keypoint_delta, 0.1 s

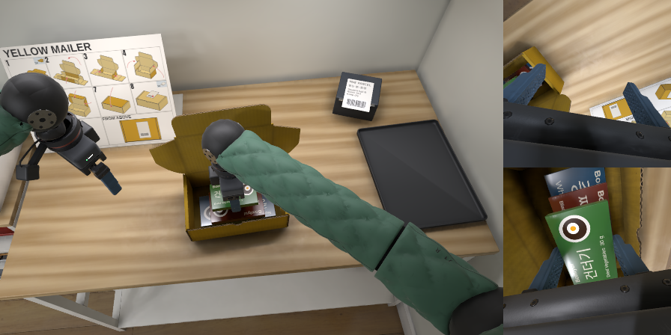R -75 744 388, 0 100 0, 14 0 -99, 67. L -342 589 359, 0 100 0, -81 0 59, 110. Base. Camera 832, -4 85 53, 100 4 0

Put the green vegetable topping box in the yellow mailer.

R500528501500500492498500508 L500500500 B500500500
